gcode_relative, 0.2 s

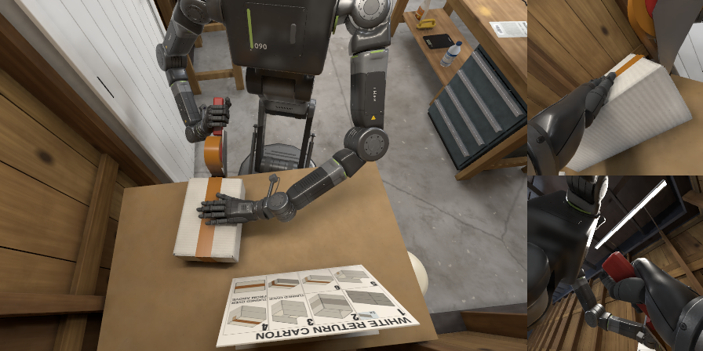R 157 -123 214, -15 97 17, 22 -13 97, 0, tips 56 67 95, 20 35 76, 5 35 76, -8 27 74, -17 22 73. L 461 -82 47, 8 -44 -89, -16 88 -45, 29, tips 57 -104 74, 27 -143 97, 4 -153 102, -18 -145 98, -40 -123 85. Base. Camera 694 134 874, -43 -14 -89, -23 97 -4

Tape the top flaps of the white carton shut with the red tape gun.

T1 G91 G1 X12.9 Y2.0 Z13.2 A-1.1 B4.2 C0.1 S0.0
T2 G91 G1 X0.3 Y0.0 Z-0.2 A0.0 B0.0 C0.0 S27.2
T2 M100 (thumb) 0.5 0.7 0.9
T2 M100 (index) 0.5 -2.0 -3.0
